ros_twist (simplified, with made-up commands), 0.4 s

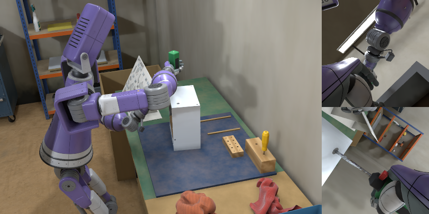R 547 192 1235, 90 42 -6, -43 90 -6, 0, tips 17 46 119, 21 59 121, 5 48 123, -12 56 120. L 427 102 1109, 98 19 0, 0 0 -100, 36, tips 15 -21 124, 21 -73 126, 4 -72 125, -13 -72 122. Base. Camera 134 -1541 1999, 14 86 -49, 98 -20 -6

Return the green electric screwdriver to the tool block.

right_twist: {linear: {x: -0.001, y: -0.002, z: 0.034}, angular: {x: 0.00, y: 0.00, z: 0.00}}
right_gripper: {position: 0.000}
right_thumb: {thumb_x: 0.000, thumb_y: 0.000, thumb_z: 0.000}
right_index: {index_x: 0.000, index_y: 0.000, index_z: 0.000}
right_middle: {middle_x: 0.000, middle_y: 0.000, middle_z: 0.000}
right_ring: {ring_x: 0.000, ring_y: 0.008, ring_z: 0.004}
left_twist: {linear: {x: 0.000, y: 0.000, z: 0.000}, angular: {x: 0.00, y: 0.00, z: 0.00}}
left_gripper: {position: 0.036}
left_thumb: {thumb_x: 0.000, thumb_y: 0.000, thumb_z: 0.000}
left_index: {index_x: 0.000, index_y: 0.000, index_z: 0.000}
left_middle: {middle_x: 0.000, middle_y: 0.000, middle_z: 0.000}
left_ring: {ring_x: 0.000, ring_y: 0.000, ring_z: 0.000}
cmd_vel: {linear: {x: 0.000, y: 0.000}, angular: {z: 0.000}}
